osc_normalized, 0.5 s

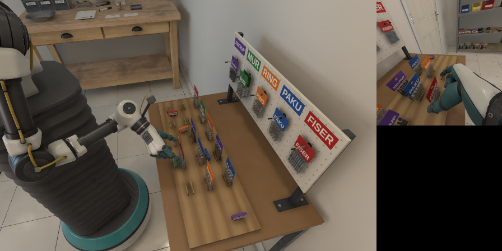R 289 -436 113, 61 -36 -71, -50 -87 0, 59, tips 15 -4 125, 15 98 125, 6 44 74, -10 41 66, -22 39 59. Base. Camera 0 -809 716, 48 51 -71, 72 -69 -1

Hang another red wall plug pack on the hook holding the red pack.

[0.075, -0.038, -0.209, 0.000, 0.000, 0.000, -0.23, 0.000, 0.000, 0.000, 0.000, 0.000, 0.000, 0.000, 0.000, 0.000, 0.000, 0.000, 0.000, 0.000, 0.000, 0.000, 0.000, 0.000, 0.000]
